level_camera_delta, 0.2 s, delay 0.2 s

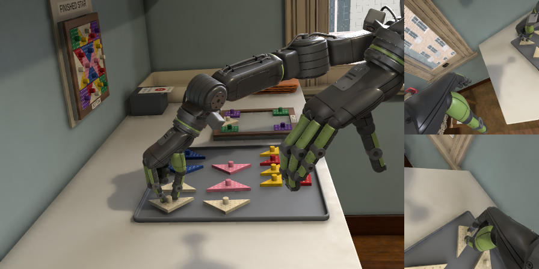R -103 431 866, 0 100 0, -95 0 -31, 1, tips 15 34 125, 16 56 126, 6 44 71, -10 40 63, -21 39 57. L 149 253 550, 0 100 0, 99 0 11, 96, tips 15 12 123, 21 -106 124, 4 -106 125, -13 -107 122, -28 -104 102. Base. Camera 1223, -3 33 94, 100 8 0

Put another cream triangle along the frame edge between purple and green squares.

R511461527500500500499t501509497i501490497m500500495r500501496l500501497 L500500500500500500500
